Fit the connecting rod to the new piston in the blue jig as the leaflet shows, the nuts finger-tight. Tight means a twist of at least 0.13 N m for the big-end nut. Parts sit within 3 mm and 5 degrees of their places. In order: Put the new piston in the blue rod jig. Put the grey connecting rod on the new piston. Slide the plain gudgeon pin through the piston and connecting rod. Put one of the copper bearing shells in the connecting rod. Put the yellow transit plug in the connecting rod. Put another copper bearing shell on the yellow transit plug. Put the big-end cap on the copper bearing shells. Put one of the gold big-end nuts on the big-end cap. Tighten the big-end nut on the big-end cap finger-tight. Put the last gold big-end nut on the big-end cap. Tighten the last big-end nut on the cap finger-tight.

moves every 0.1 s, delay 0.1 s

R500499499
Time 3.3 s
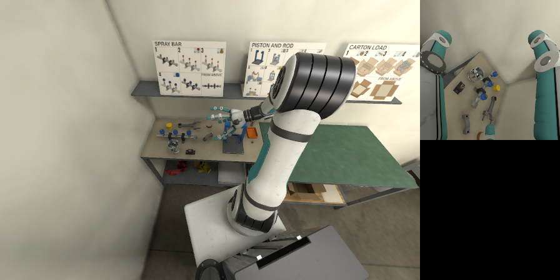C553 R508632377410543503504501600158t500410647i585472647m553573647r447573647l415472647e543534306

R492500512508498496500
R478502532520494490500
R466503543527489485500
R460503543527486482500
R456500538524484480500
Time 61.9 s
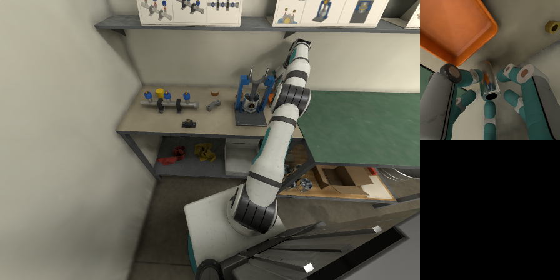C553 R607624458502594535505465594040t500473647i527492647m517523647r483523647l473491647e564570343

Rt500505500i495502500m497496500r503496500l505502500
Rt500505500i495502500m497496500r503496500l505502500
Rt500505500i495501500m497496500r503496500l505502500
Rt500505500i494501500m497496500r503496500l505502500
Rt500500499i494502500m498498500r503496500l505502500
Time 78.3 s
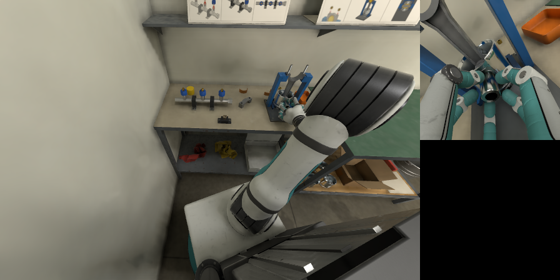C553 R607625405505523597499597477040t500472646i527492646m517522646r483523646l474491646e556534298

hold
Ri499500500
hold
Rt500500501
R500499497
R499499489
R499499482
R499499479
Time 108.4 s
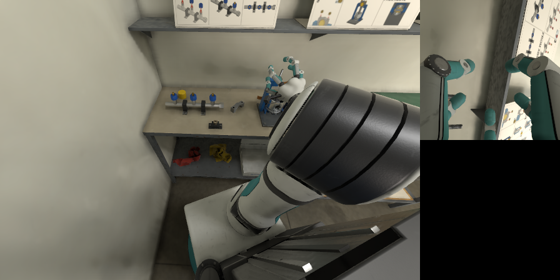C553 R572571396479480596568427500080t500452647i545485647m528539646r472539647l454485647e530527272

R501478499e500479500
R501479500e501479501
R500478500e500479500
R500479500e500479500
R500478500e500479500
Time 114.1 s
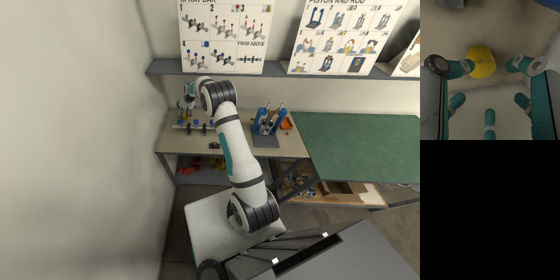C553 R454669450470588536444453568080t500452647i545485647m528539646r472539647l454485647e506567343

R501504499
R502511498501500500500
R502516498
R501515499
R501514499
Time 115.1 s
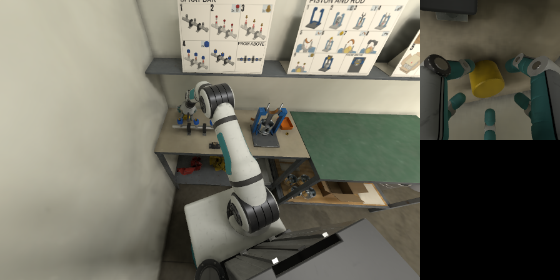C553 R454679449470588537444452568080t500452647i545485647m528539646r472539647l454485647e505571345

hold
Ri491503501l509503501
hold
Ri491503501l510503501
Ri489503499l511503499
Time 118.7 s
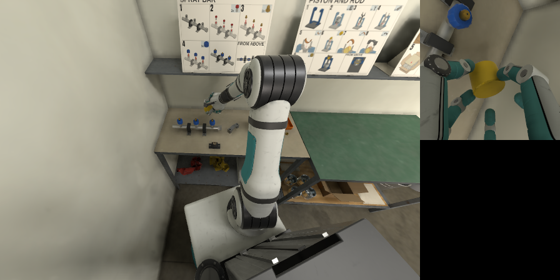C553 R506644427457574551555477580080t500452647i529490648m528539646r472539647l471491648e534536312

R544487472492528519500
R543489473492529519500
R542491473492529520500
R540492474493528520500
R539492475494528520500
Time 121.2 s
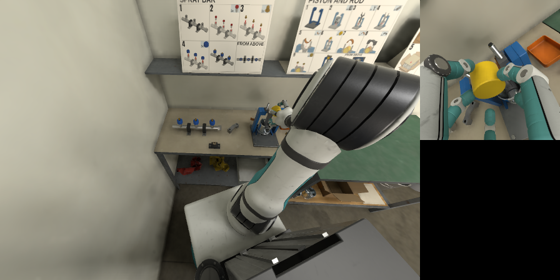C553 R594631398505549587497587451080t500452647i529490648m528539646r472539647l471491647e544529288

hold
R499500500
hold
hold
R500500507501500500500
R501501514502500500500
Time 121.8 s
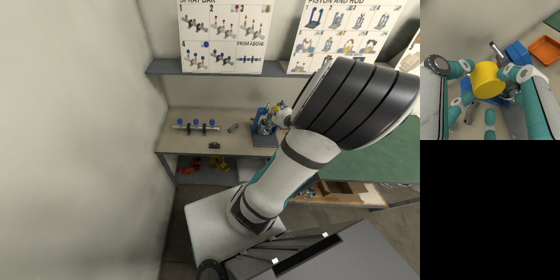C553 R594632399505549587497587451080t500452647i529490648m528539646r472539647l471491647e545529289

R501502517502501500500
R501503516502501499500
R500503514502500499500
R500504511
R500506507501500500500
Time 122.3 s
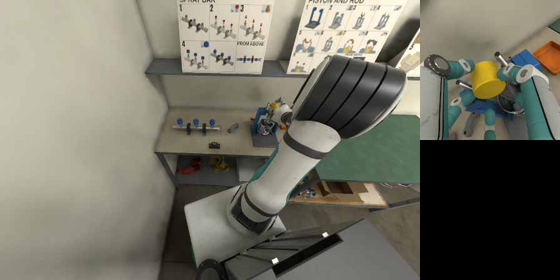C553 R594634407505546588497589454080t500452647i529490648m528539646r472539647l471491647e548531295

R500507503
R500506500
R500504499
R500502499
hold
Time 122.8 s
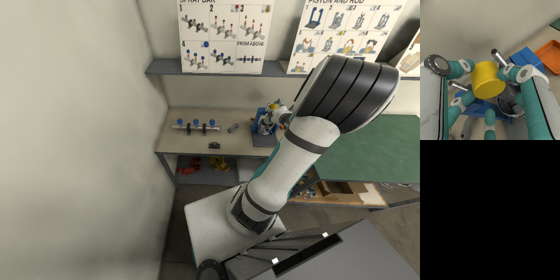C553 R594637408505546589497589454080t500452647i529490648m528539646r472539647l471491647e550532298

hold
hold
hold
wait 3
R501499499i509497500l491497500
Ri508497499l492497499
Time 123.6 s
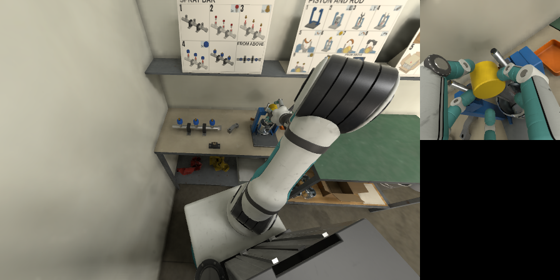C553 R594637408505546589497589454080t500452647i529490648m528539646r472539647l471490647e550532298

hold
Ri507498500l493498500
Ri503500500l496499500
Rl498500500
hold
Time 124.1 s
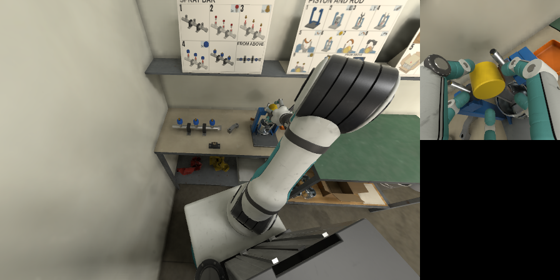C553 R594637408505546589497589454080t500452647i539487647m528539646r472539647l461487647e550532298

Rl501500500
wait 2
R499497489t500502500i505499500m499499500r501498500l495499500
R498493478
R497490471
R494491470500499501500m499499500
R477495471498495503500
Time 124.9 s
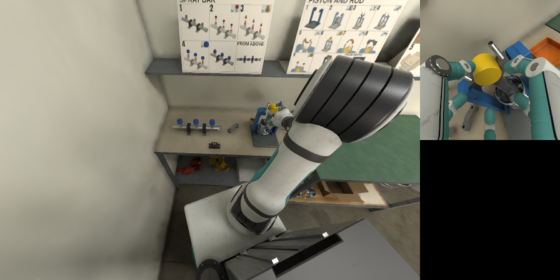C553 R593634397505546589497589454076t500454647i543486647m527538646r473537647l457486647e546530290

R460499473496491506500
R450505476494488507500
R447510480492487508500
R446514484489486509500
R447518485487486509500
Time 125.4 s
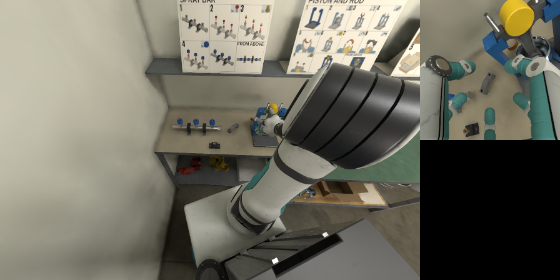C553 R567637385481555581496582443076t500454647i544486647m527537646r473537647l456486647e537528280

R452525484484487508500
R458532486480489507500
R467537500476491504500
R476537518476493500500
R488530538481495497500
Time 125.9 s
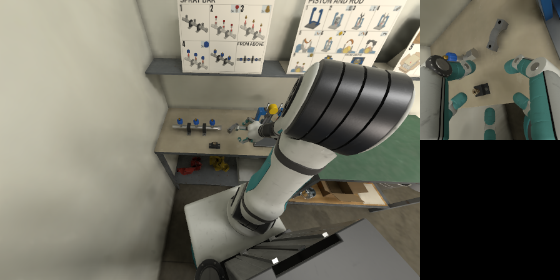C553 R547653381464575555501559420076t500454647i544486647m527537646r473537647l456486647e539528286

R496521551488498495500
R499515556494500495500
R499510557497501496500
R500507558499502497500
R501506559501502497500
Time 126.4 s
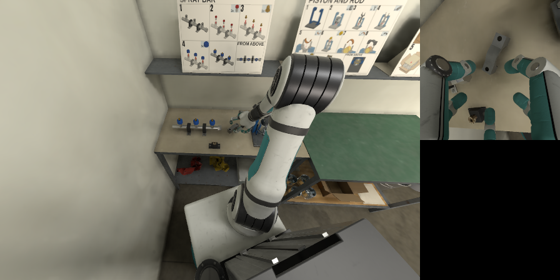C553 R545664412469586540507544410076t500454647i544486647m527537646r473537647l456486647e545539316

R503505558502503498500
R507503557502504499500
R515502555502505500500
R522502553502505500500
R533502546501507500500
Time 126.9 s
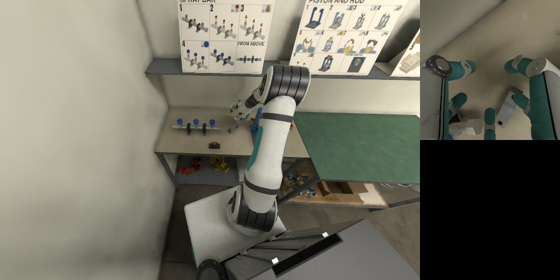C553 R551667442474587543502545411076t500454647i544486647m527537646r473537647l456486647e548553335

R543502537500508501500
R552503525499509501500
R556505514498509501500
R557509504495508501500
R551513495491507499500
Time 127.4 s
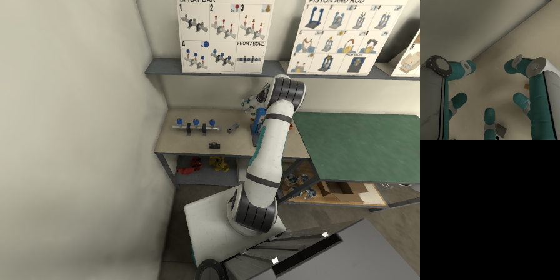C553 R578670454478588542488540409076t500454647i544486647m527537646r473537647l456486647e559568343

R527516490484503494500
R502516488480498489500
R493510492486498491500
R496503496494499496500
hold
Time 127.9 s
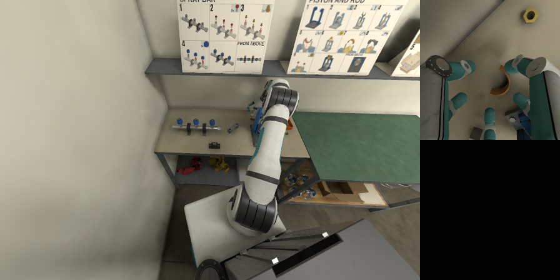C553 R584677450489597520490518402076t500454647i544486647m527537646r473537647l456486647e560576348

hold
hold
hold
R499497499
R499497499
hold
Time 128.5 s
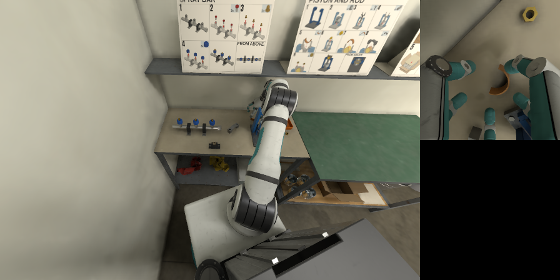C553 R584677450489598519490518402076t500454647i544486647m527537646r473537647l456486647e559576349

hold
R499507500501499500500
R498514501501497500500
R498517502
R498513502
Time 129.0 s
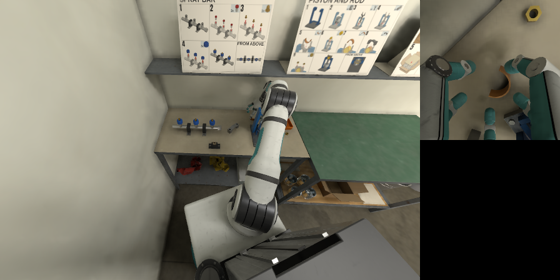C553 R583681450488597519493519402076t500454647i544486647m527537646r473537647l456486647e560579350

R499507500
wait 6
R500499499
hold
hold
Ri490503501r506493501
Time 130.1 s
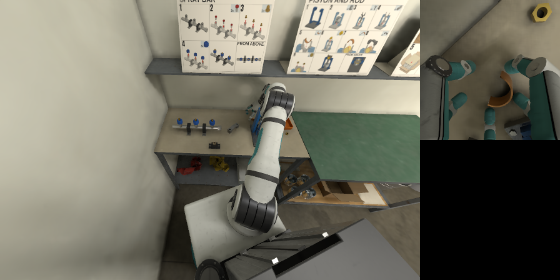C553 R583684451488597519493519402076t500454647i544486647m527537646r473537647l456486647e560581351

hold
Ri490503500r506492501
Ri490503499r507491499
Rr505492499
Ri488504497r508489497
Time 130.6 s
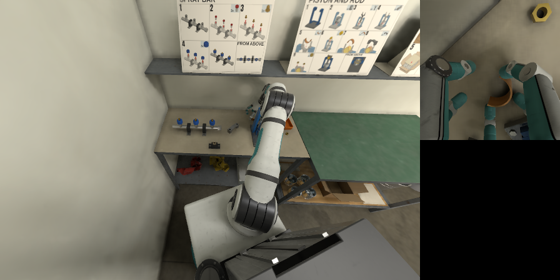C553 R583684451488597519493519402069t500454647i533489648m527537646r479529648l456486647e560581351

Ri486506496
Ri485507494
Ri486509494
Ri486511494
Ri487512493
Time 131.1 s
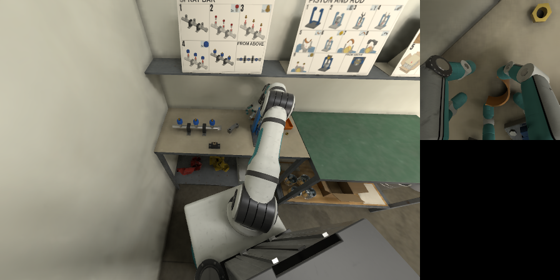C553 R583684451488597520493519402069t500454647i531489648m527537646r477527649l456486647e560581351

hold
R500498498
R500492497
R500485497501500500500
R493482500505501501500
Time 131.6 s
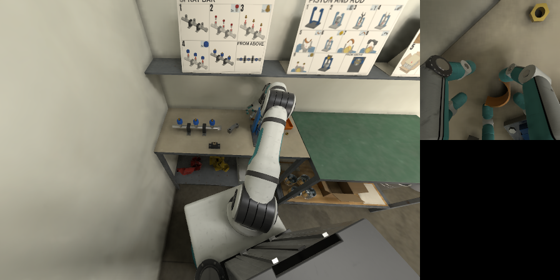C553 R583682450488597520493519402070t500454647i531493647m527537646r475527649l456486647e560580350

R482481504509501503500
R466478507516495502500
R456472507522489499500
R459466498522482493500
R469463490519476488500
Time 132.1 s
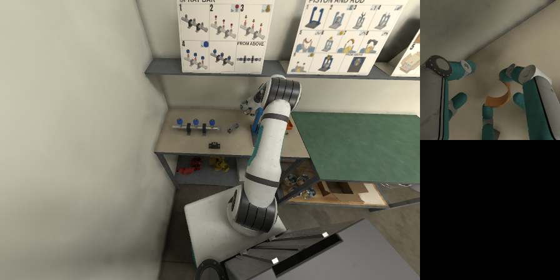C553 R568670454484589543503544410070t500454647i531493647m527537646r475527649l456486647e554565343

R477465484515473485500
R481469480512472483500
R484474476510471483500
R487477473509470483500
R490480470508469484500
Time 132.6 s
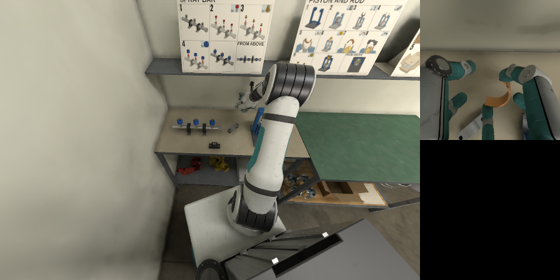C553 R557653443483581557562553443070t500454647i531493647m527537646r475528649l456486647e546545326

R491481468508469484500
R492484465509469485500
R493485464509469486500
R495486464511470487500
R497486465512472488500
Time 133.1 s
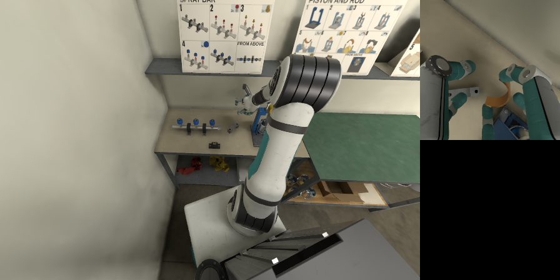C553 R552645427474577558592538491070t500454647i531493647m527537646r475527649l456486647e545537313

R500485466514475489500
R502484469517478490500
R508482471519481489500
R513481474522484487500
R521481477523489485500
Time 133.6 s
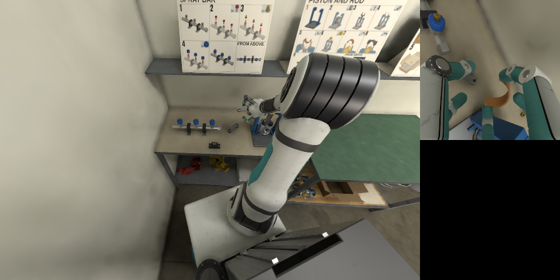C553 R555635409464563569591509540070t500454647i531493647m527537646r475527649l456486647e543531296

R528482480523494482500
R536485481522498479500
R544490481520501475500
R549498481515504472500
R551505482510506470500
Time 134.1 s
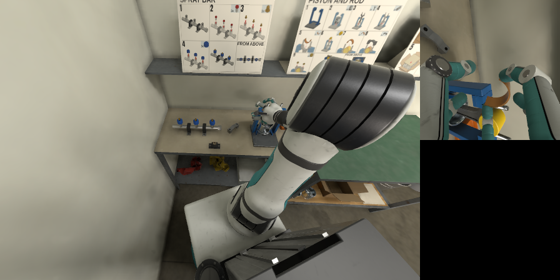C553 R576628400484544588583457537070t500454647i531493647m527537646r475527649l456486647e542529287

R547508492506504469500
R540507506502501469500
R526505510500500478500
R510502506
R501499501500501497500
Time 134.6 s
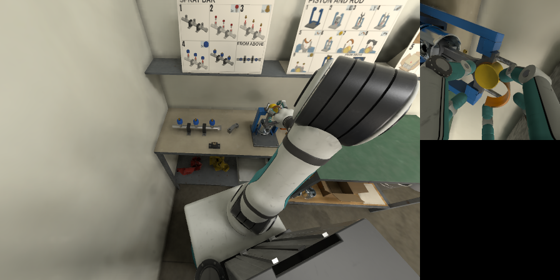C553 R593631400505542591559425532070t500454647i531493647m527537646r475527649l456486647e546530290

R499499500
R499499500500500500500
hold
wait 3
R500500500
hold
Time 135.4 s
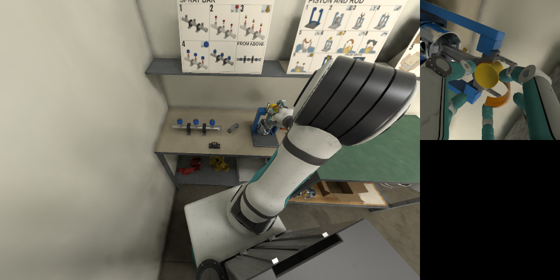C553 R593631400505542591558425531070t500454647i531493647m527537646r475527649l456486647e546530290

R500500501
hold
hold
hold
R499500505501500498500
R499501512501500496500
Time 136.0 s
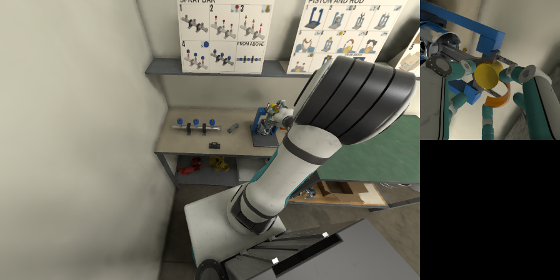C553 R593631401505542591558425531070t500454647i531493647m527537646r475527649l456486647e546530291

R500503515501500495500
R500503514501500495500
R500504511501500496500
R500507506501500497500
R500508503
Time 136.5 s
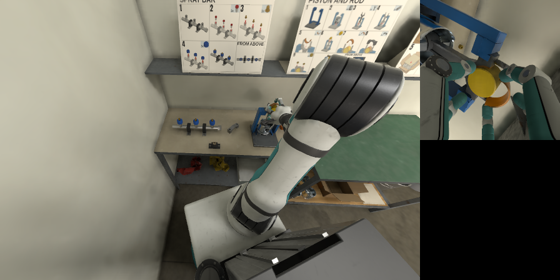C553 R593633407508540591552420530070t500454647i531493647m527537646r475527649l456486647e548531296

R500508501
R500506500
R500504500
R500502500
hold
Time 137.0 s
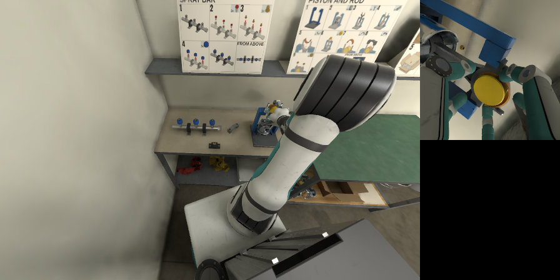C553 R593637408509539592551419530070t500454647i531493647m527537646r475527649l456486647e551533300

hold
Ri510497500m496494500r495508500
Ri511497501r492511501
Ri511496501r491512501
Ri513495501r489514501
